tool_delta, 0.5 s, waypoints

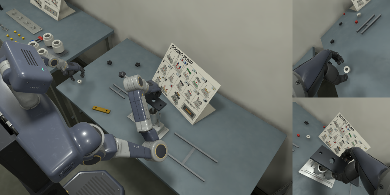R 7 997 770, 0 100 0, 67 0 74, 52, tips 15 13 125, 21 80 126, 4 80 125, -12 80 122, -28 75 109. L -454 1203 1085, 0 100 -1, -79 -1 -62, 42, tips 15 -19 124, 24 -76 126, 6 -75 125, -10 -40 66, -21 -39 60. Base. Camera 2123, 0 79 61, 100 0 0

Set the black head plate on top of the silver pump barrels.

R500500548500500500485t501539489i500478496m500486497r500494499l500500500 L500500500500500500499t500500500i500500500m500500500r500500500l500500499 B500500500
